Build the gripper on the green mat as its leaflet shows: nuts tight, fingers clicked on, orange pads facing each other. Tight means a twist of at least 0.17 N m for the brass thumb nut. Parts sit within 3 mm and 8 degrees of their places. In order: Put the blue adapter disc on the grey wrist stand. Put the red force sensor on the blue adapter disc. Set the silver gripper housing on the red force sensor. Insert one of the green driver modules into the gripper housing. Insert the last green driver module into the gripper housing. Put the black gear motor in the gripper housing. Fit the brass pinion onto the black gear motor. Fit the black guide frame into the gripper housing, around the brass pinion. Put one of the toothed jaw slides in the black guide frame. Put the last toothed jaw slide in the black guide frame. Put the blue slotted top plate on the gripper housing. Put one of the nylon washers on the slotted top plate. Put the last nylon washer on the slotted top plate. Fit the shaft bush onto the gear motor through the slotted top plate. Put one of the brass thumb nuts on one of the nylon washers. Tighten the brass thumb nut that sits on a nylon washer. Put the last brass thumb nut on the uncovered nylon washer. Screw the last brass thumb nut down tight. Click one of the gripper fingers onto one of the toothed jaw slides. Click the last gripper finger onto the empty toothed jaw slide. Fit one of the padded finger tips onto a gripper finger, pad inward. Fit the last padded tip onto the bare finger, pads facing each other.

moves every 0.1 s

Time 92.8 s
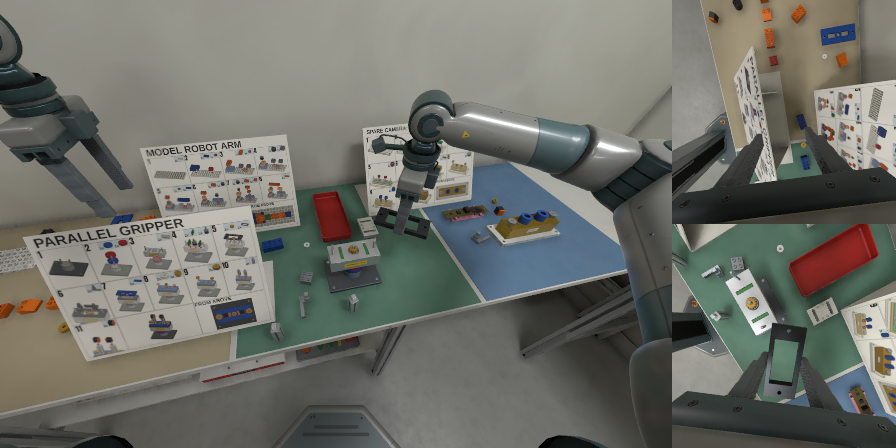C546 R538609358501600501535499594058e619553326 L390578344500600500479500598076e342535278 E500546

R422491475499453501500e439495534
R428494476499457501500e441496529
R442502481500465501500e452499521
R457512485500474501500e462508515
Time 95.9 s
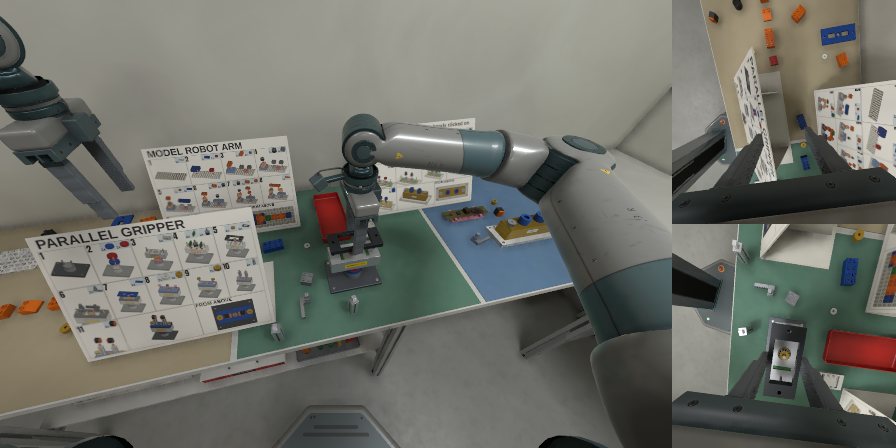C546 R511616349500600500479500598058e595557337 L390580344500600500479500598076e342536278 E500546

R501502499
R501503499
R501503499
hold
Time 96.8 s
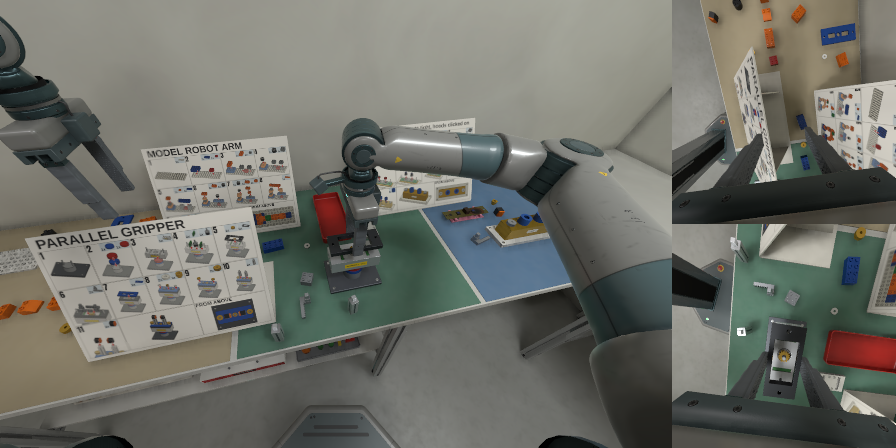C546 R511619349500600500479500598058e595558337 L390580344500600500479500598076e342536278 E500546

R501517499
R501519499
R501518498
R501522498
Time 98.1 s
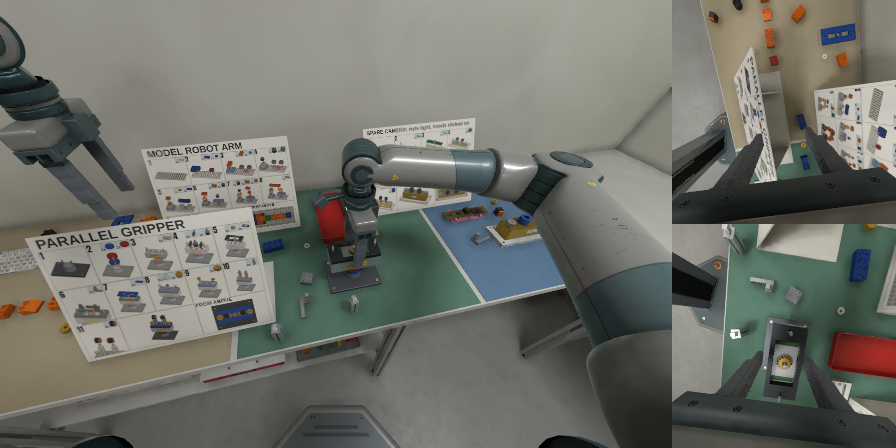C546 R511627349500600500478500598076e595564337 L390580344500600500479500598076e342535278 E500546

hold
hold
hold
R501484499
R504468500500500500460
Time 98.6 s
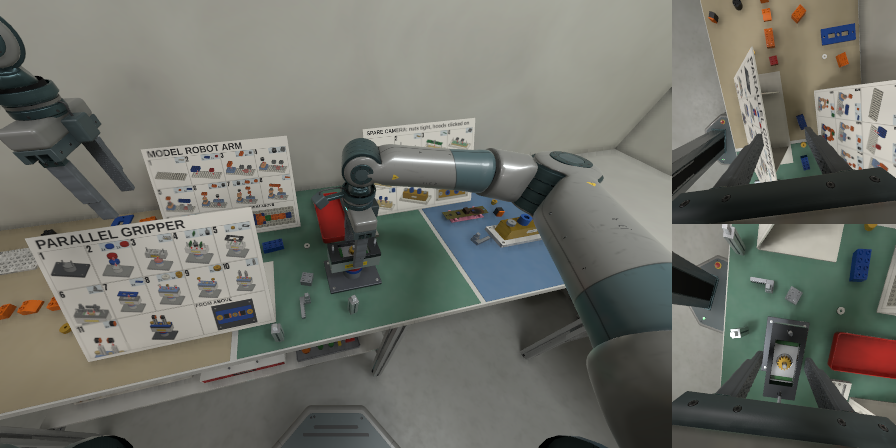C546 R511626349500600500478500598076e595563337 L390580344500600500479500598076e342535278 E500546

R518453505500499500460
R537450510500498500460
R558465516500497500500
R574485520500495500500
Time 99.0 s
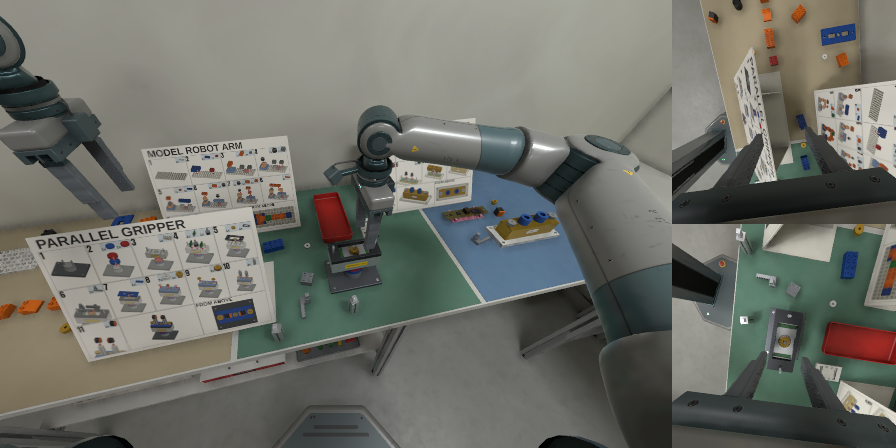C546 R520612352500600500477499597047e603555334 L391580344500600500479500598076e343536278 E500546

R583503523500495500481
R587512525500494500500
R587515525500494499500
R587516525500494499500e551506461
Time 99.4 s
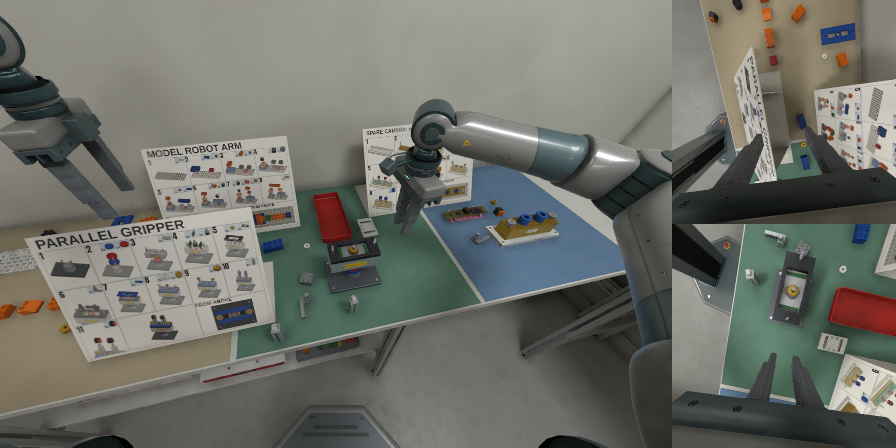C546 R546614360499600500471500596028e623557323 L390579344500600500479500598076e342536278 E500546

R587517524500494499500e544505463
R587518525500495499500e539505464
R587518525500495499500e534506466
R587518525501494500500e529506469 L501499499
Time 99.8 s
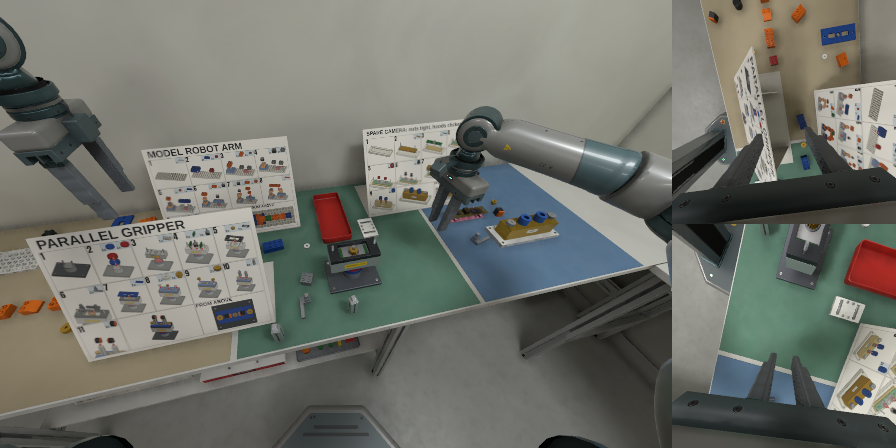C546 R570620367500600500465500594028e636559311 L390580345500600500479500598076e342535278 E500546

R585518524501494500500e524506473
R582517523501494499500e518504479
R575515521501495499500
R565513518501496499500
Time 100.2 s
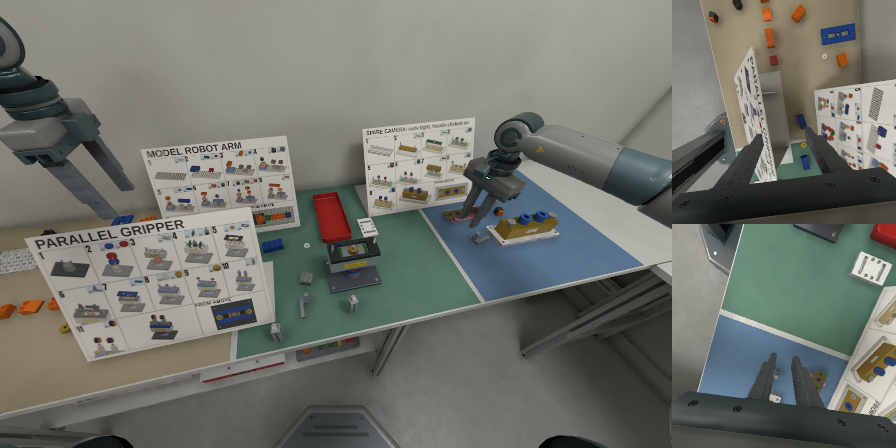C546 R599626376499600500459500591028e643560303 L390579345500600500479500598076e342536278 E500546

R552510514501497499500
R539507511
R524504507500498499500
hold
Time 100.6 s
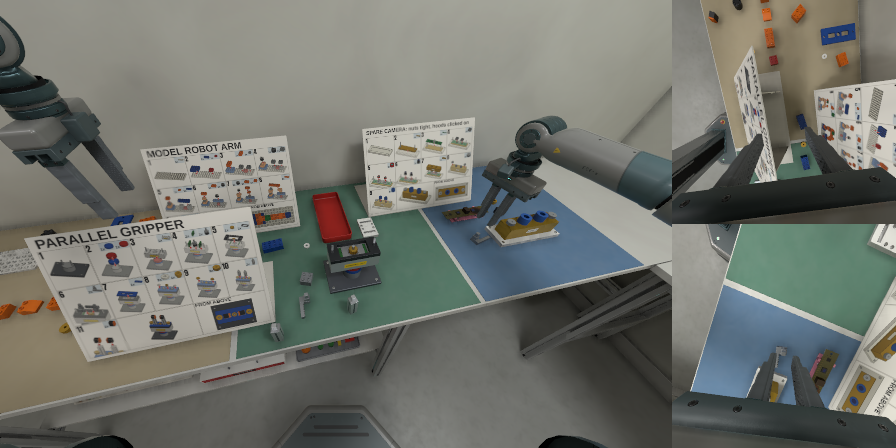C546 R614629380500600500456500590028e645560300 L390579345500600500479500598076e342536278 E500546

R505500501
R502499500501500500500
hold
R500499499
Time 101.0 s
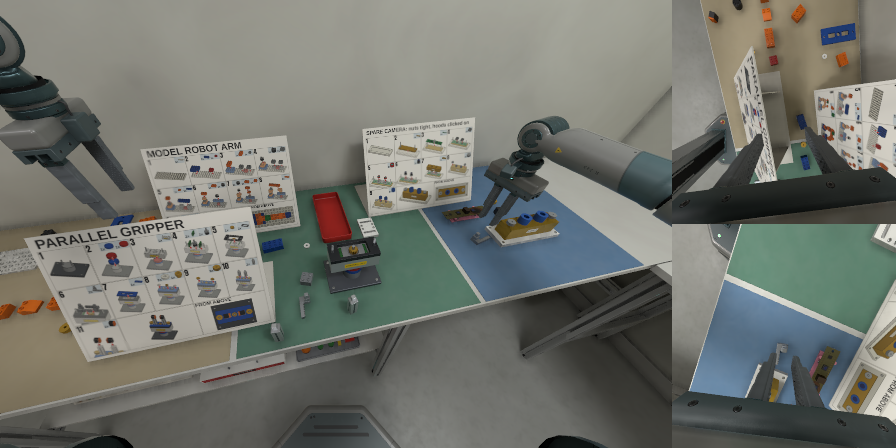C546 R615629381500600500455500590028e645561300 L390579345500600500479500598076e342535278 E500546

hold
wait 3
R499498499
hold
hold
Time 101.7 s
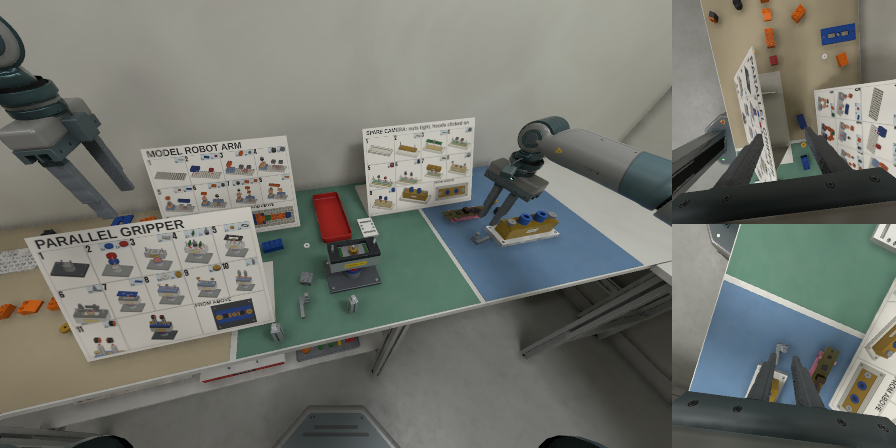C546 R615629381500600500456500590028e645561300 L390579345500600500479500598076e342536278 E500546

R499513499
R499528499500499500500
R499541499
R499544500500498500500
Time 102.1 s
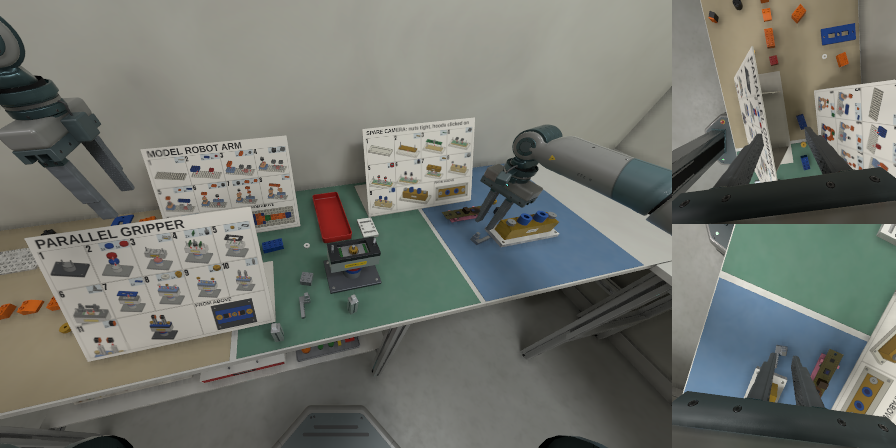C546 R615635381500600500455500589028e645563301 L390579345500600500479500598076e342536278 E500546

R500537499500499500500
R500528499
R500516499
hold
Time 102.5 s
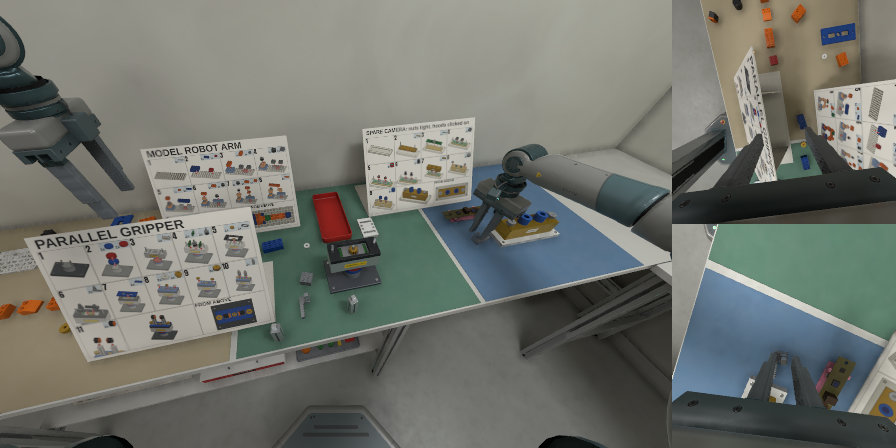C546 R615645381500600500454500589028e643568301 L390579344500600500479500598076e342535278 E500546

hold
hold
R500500499500500500472
hold
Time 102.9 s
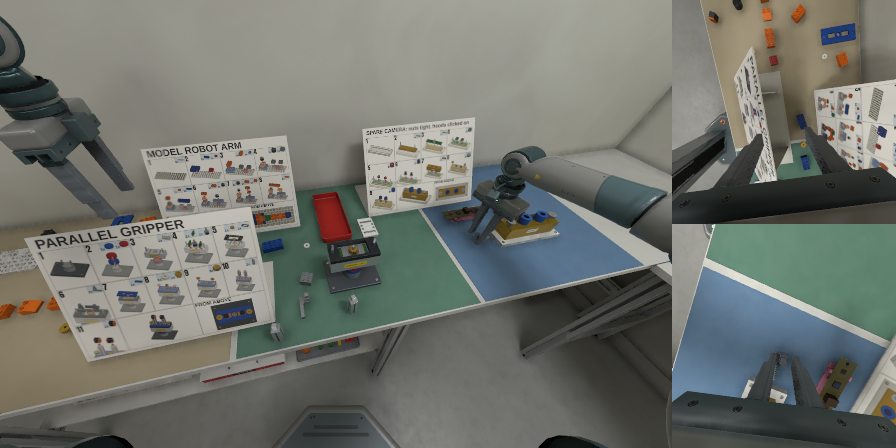C546 R615647381500600500454500589028e643568301 L390579345500600500479500598076e342536278 E500546

hold
hold
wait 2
R500484499
R500468499
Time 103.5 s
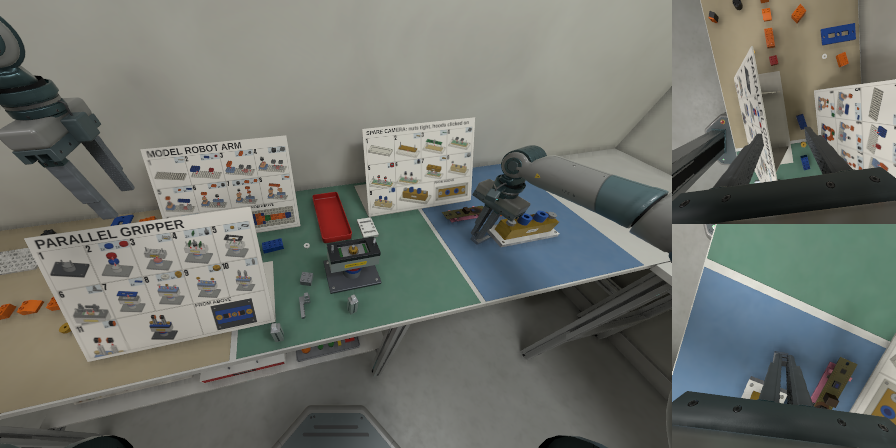C546 R615646381500600500454500589010e643568301 L390579345500600500479500598076e342535278 E500546

R498444499
R494430497
R478429492500501500500e499472505
R459437486500503500500e496474508
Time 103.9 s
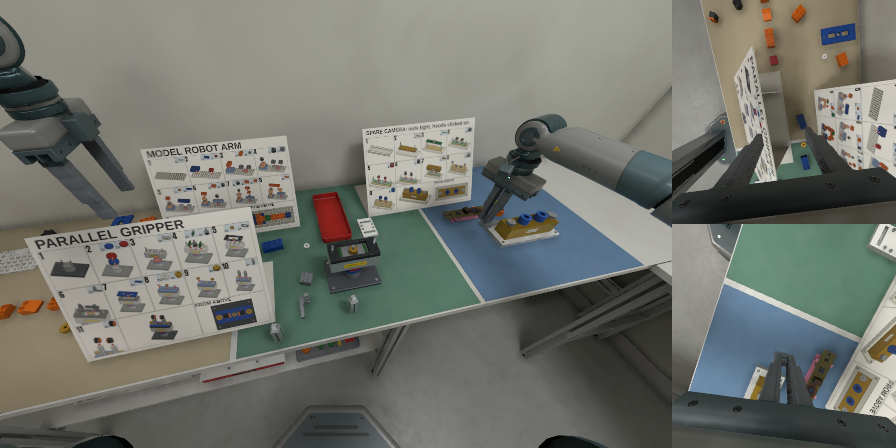C546 R611625380500600500455499589010e645561301 L390579344500600500479500598076e342536278 E500546

R440454481500504500500
R427469477499505500500
R421479475499505500500
R418483474499506500500
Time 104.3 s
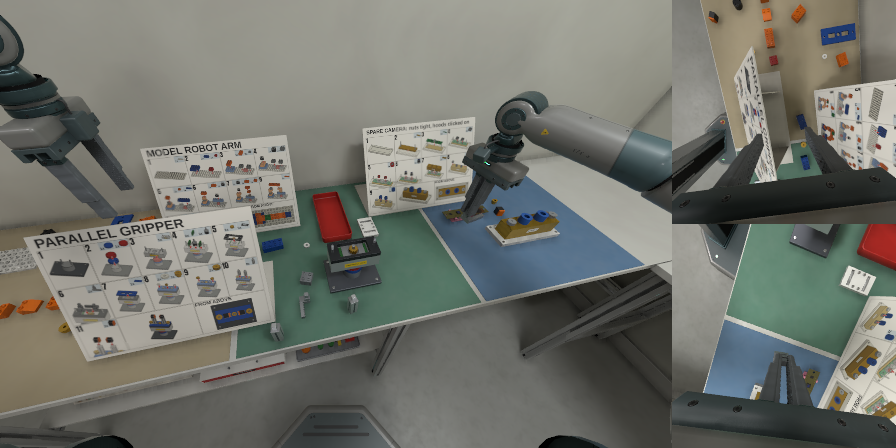C546 R589614373501600500460500591010e642555305 L390579345500600500479500598076e342535278 E500546

R417485473500506500500
R417485473500506501500
R417485474500506501500e462493536
R417485474500505501500e458491537
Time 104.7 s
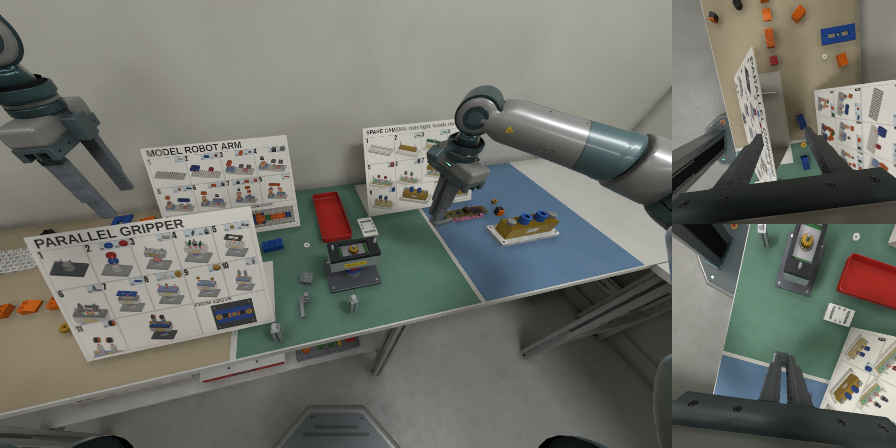C546 R562610366501600501466500594010e633554315 L390579345500600500479500598076e342535278 E500546

R417485474499505501500e452490538
R418486474500505501500
R418486473500506501500
R418487474500506500500
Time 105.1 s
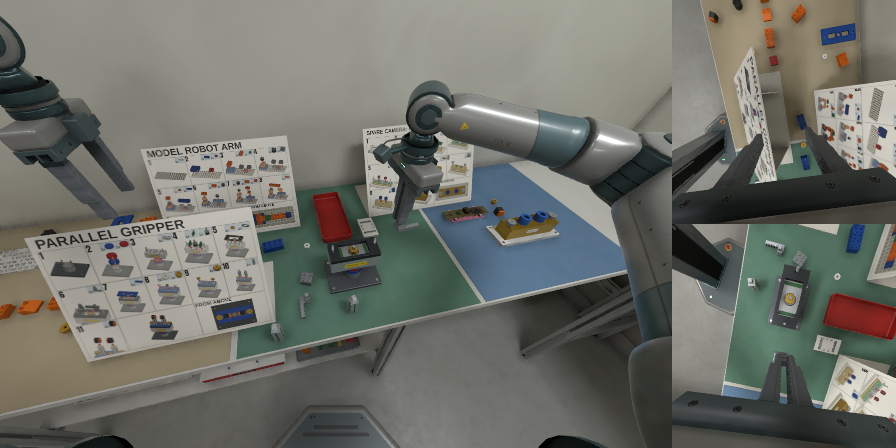C546 R539606359500600501471500596010e617551327 L390580344500600500479500598076e342536278 E500546

R420488474500506500500
R423491475500505501500
R431498477500505501500
R442507481500504501500
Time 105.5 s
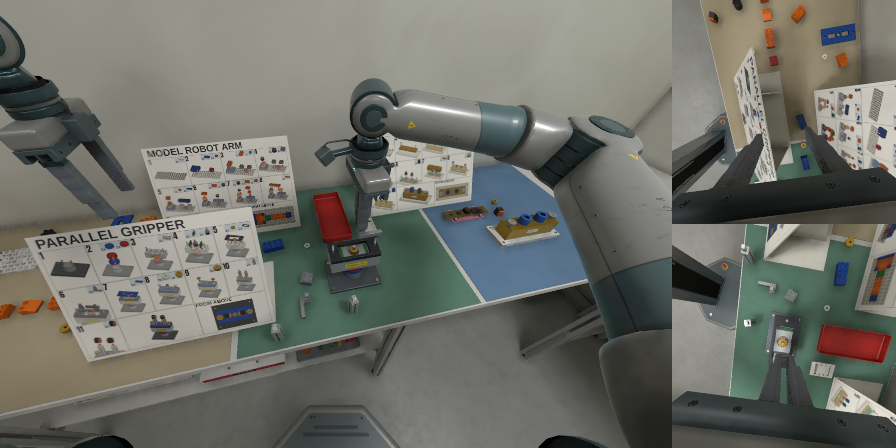C546 R512604350501600500477500597010e597549337 L390580344500600500479500598076e342535278 E500546

R460520486
R476530491
R489531495
R496526497
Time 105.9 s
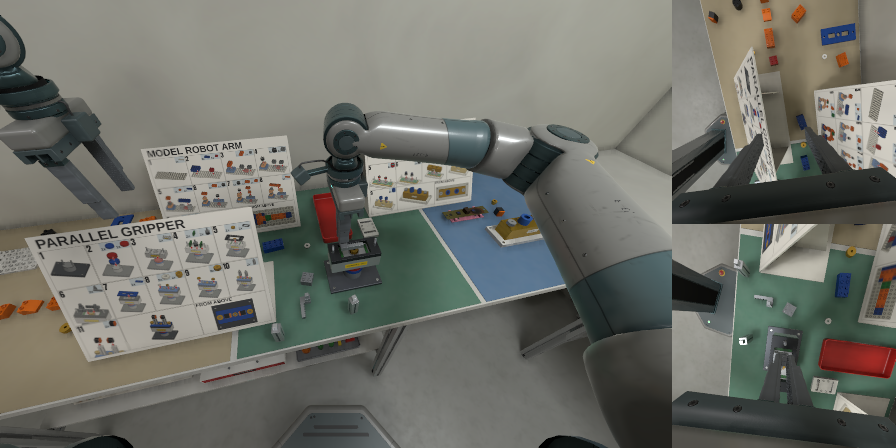C546 R503613348500600500479500598010e588554340 L391579344500600500479500598076e343535278 E500546

R500515498
hold
hold
hold
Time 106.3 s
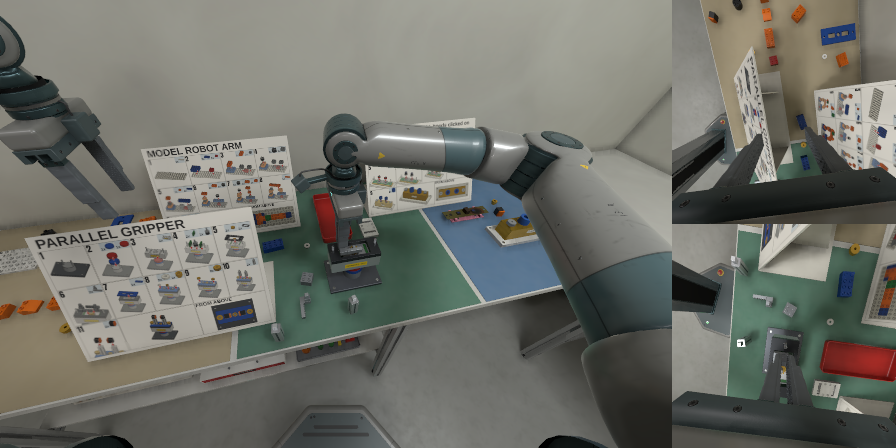C546 R503616348500600500479500598010e588556340 L390579344500600500479500598076e342535278 E500546

R501499499
hold
hold
hold
R502499499
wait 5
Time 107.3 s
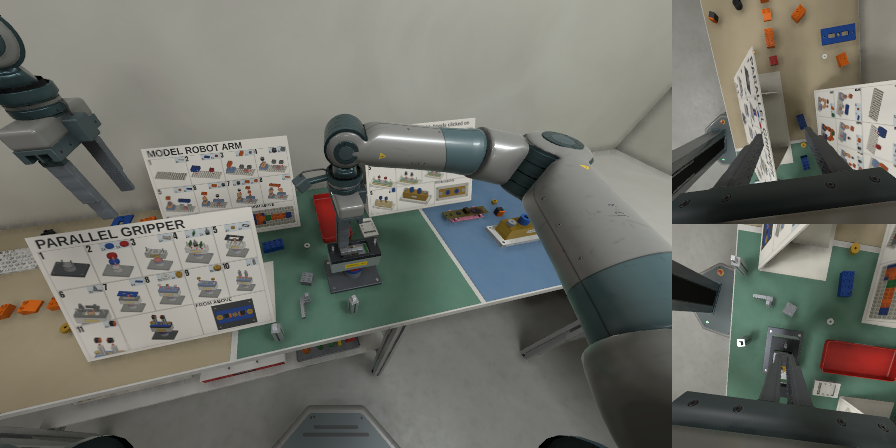C546 R503616348500600500479500598010e588556340 L390579344500600500479500598076e342535278 E500546

R502500499
R502501498
R502502498e500498500
R502502499
R502502499
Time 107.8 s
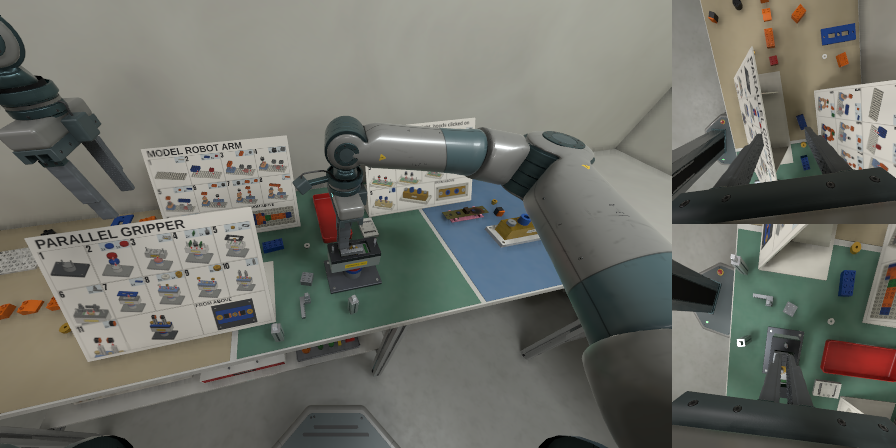C546 R504616347500600500479500598010e588556340 L390579344500600500479500598076e342535278 E500546

R502502499
R501503499
R501503499
hold
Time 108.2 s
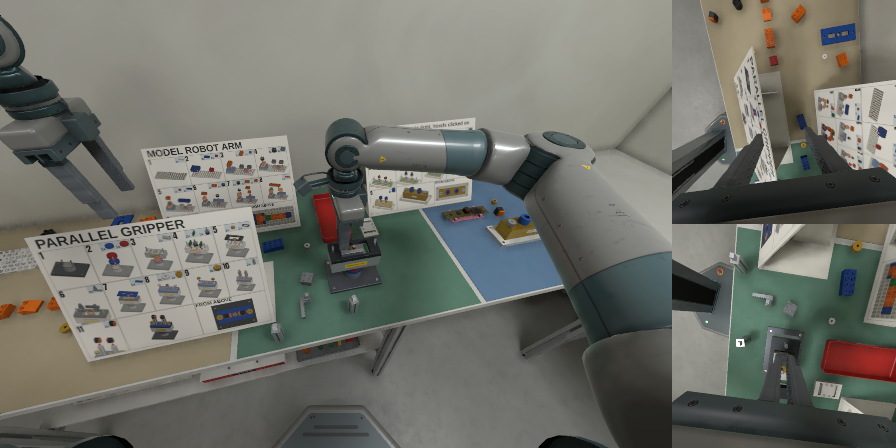C546 R504618348500600500479500598010e588556340 L390579344500600500479500598076e342535278 E500546

hold
hold
hold
R500504499
R500509498
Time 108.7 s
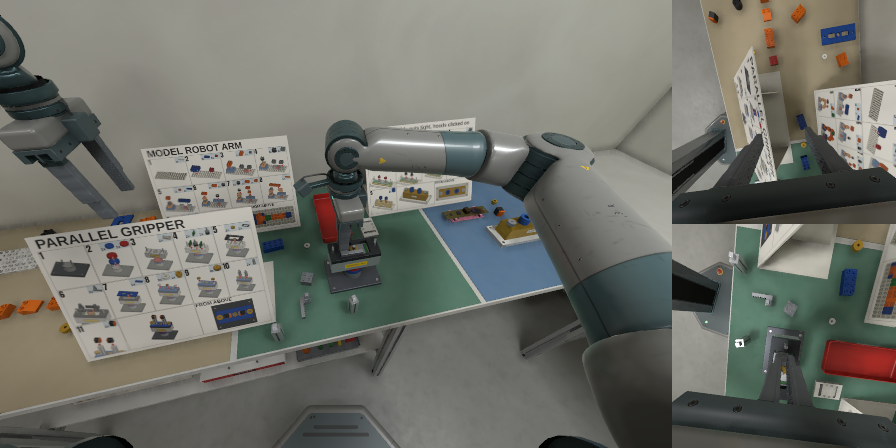C546 R504618348500600500479500598010e588557340 L390579344500600500479500598076e342535278 E500546

R500509498
hold
hold
hold
R500501499499500500519
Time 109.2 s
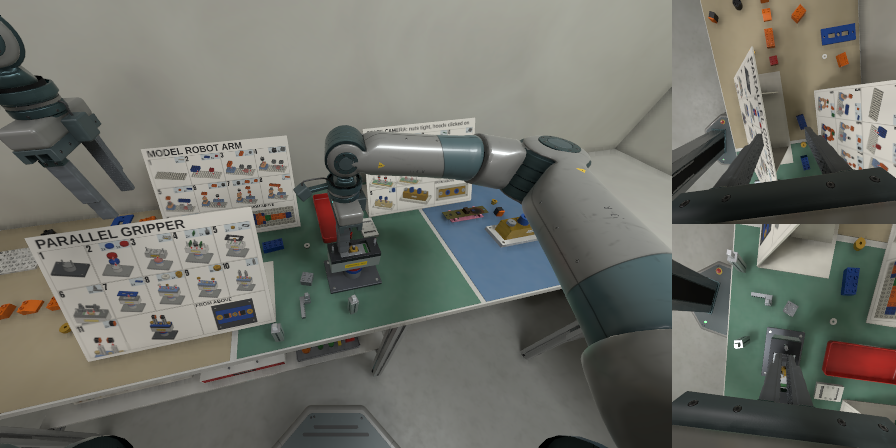C546 R504620348500600500479500598010e588558340 L390579344500600500479500598076e342535278 E500546

hold
hold
hold
R501492498
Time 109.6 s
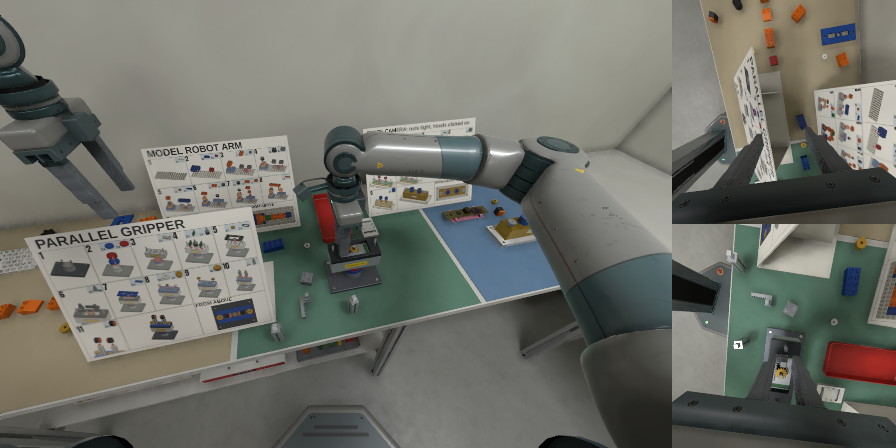C546 R503621348500600499479501598029e588558340 L390579344500600500479500598076e342535278 E500546

R502478499
R501459499
R501440499
R501428499
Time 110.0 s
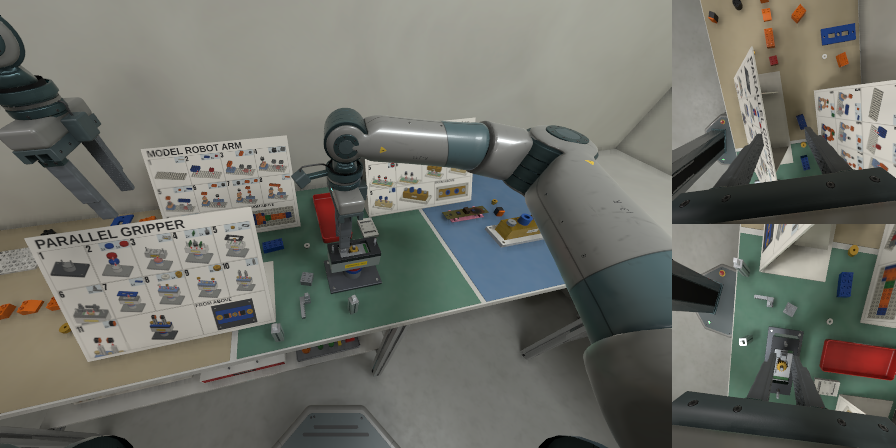C546 R503611348500600500479500598029e588552340 L390579344500600500479500598076e342535278 E500546

R501424498e497445497
R501428498e498441494
R502437499e497447493
R501449499
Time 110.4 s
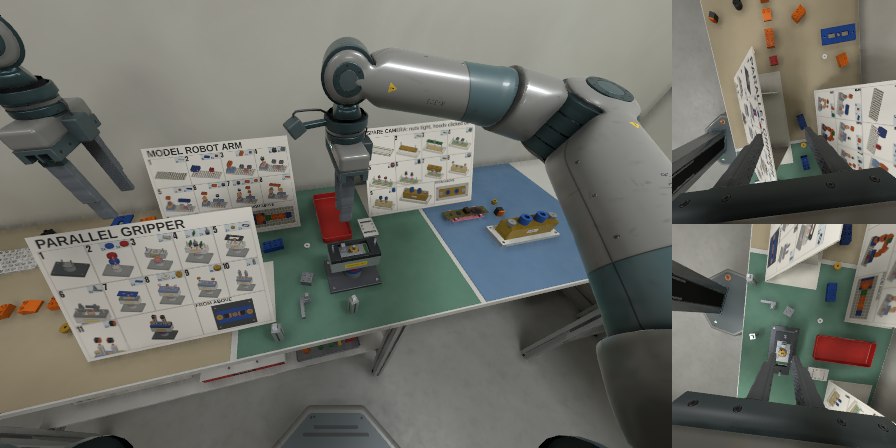C546 R503588347500600500479500598029e587535338 L390579344500600500479500598076e342535278 E500546

R501461499e498469494
R501473499e498477495
Re499486497
hold
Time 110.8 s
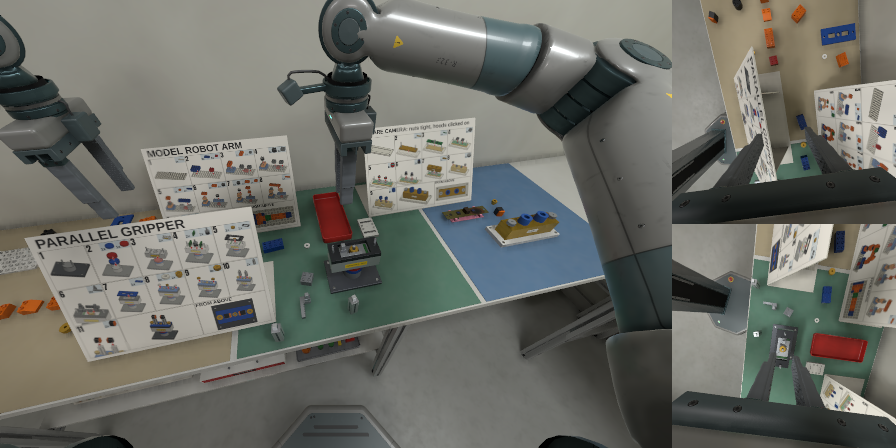C546 R503578348500600500479500598029e586526337 L391579344500600500479500598076e342535278 E500546

hold
hold
hold
B499502500
B497508498
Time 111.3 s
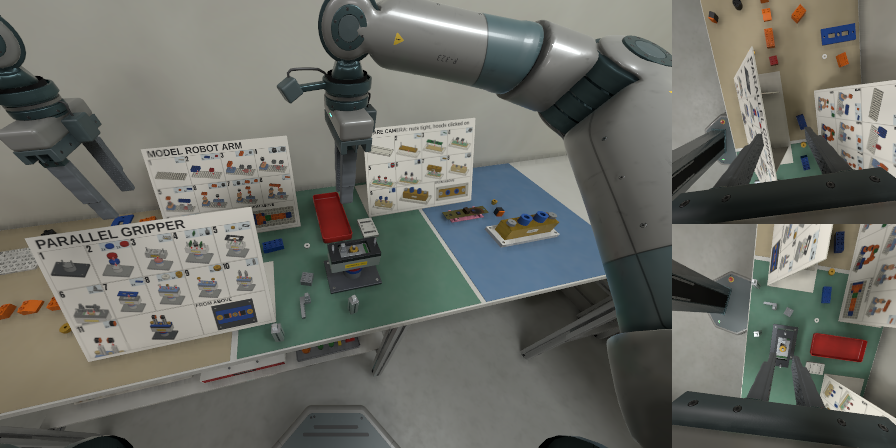C546 R503578348500600499479501598029e586526336 L390580344500600500479500598076e342535278 E500546

B495517495
B492526492
B489534490
B486542488
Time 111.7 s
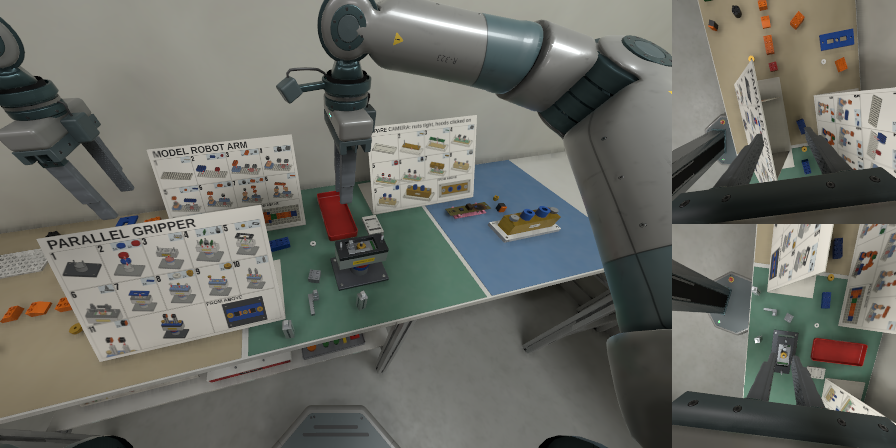C546 R503578347500600499479501598029e584526335 L390579344500600500479500598076e339536277 E500546

B484550486
B482555484
B481560482
R500499499 B480564481
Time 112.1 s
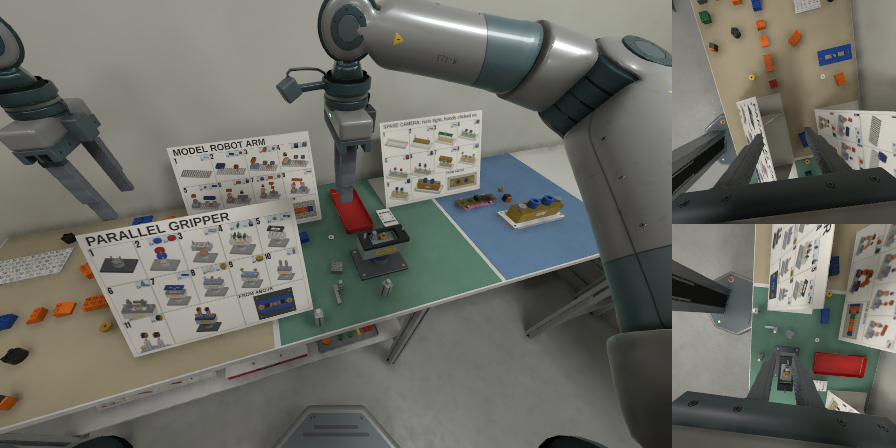C546 R503577347500600500479501598029e583526335 L390579344500600500479500598076e339536278 E500546

B479567480
B478568480
B478568481
B479566481
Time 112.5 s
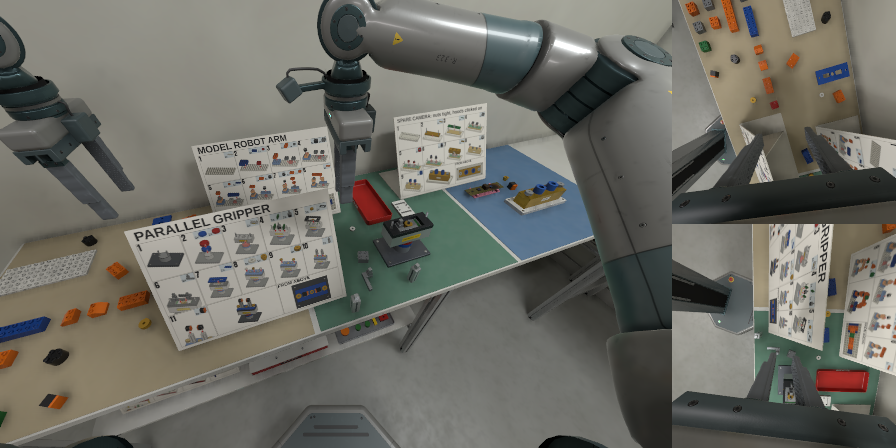C546 R503577348500600499479501598029e586526337 L390580344500600500479500598076e342536278 E500546

B480564481
B481561482
B482556484
B484550485
